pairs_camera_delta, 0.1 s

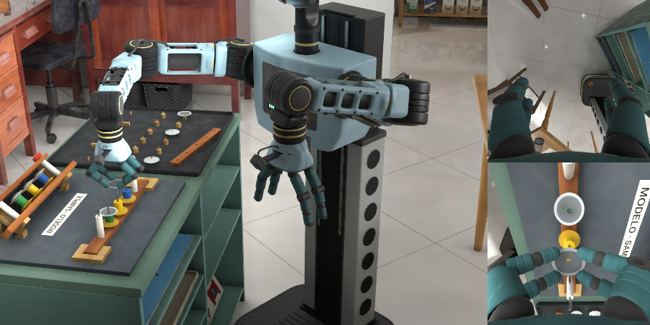R -317 62 1853, 3 90 44, -98 -7 20, 19, tips 19 -18 109, 19 18 109, -19 18 109, -19 -18 109. L 86 77 1391, 3 90 43, -67 -31 68, 112, tips 19 66 131, 19 -66 131, -19 -66 131, -19 66 131. Base. Camera 947, -2 -90 -43

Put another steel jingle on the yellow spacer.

R: position x=-1 y=+7 z=+1 rotation rx=-0.5 ry=-0.1 rz=+0.2 grip=-15 thumb thumb_x=+0 thumb_y=+2 thumb_z=-1 index index_x=+0 index_y=-3 index_z=-2 middle middle_x=+0 middle_y=-4 middle_z=-2 ring ring_x=+0 ring_y=+3 ring_z=-2 | L: position x=+0 y=+0 z=+0 rotation rx=+0.1 ry=+0.0 rz=-0.1
